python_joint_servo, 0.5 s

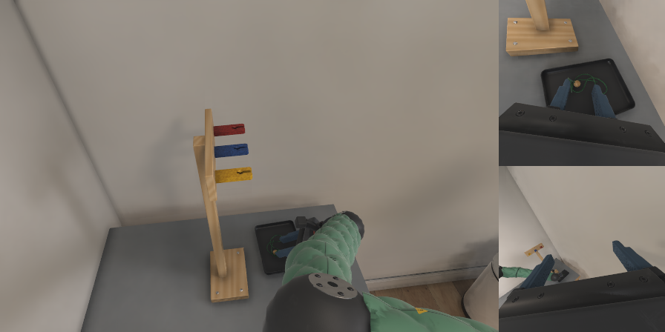R joints 74 41 -30 125 -107 58 32, 670 -87 671, 59 81 -7, 80 -59 -11, 110. L joints -50 107 16 110 -143 74 126, 642 736 36, 26 71 -65, 94 -34 0, 40. Torso joints 652. Camera 97 824 828, 75 -1 -66, -4 -100 -4
right.servo_j([1.289, 0.720, -0.516, 2.178, -1.873, 1.018, 0.550])
right.gripper.move(0.110)
left.servo_j([-0.874, 1.865, 0.271, 1.928, -2.495, 1.286, 2.194])
left.gripper.move(0.040)
torso.move(0.652)

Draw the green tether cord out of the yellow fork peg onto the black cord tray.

left.servo_j([-0.854, 1.859, 0.268, 1.945, -2.491, 1.304, 2.186])
left.gripper.move(0.045)
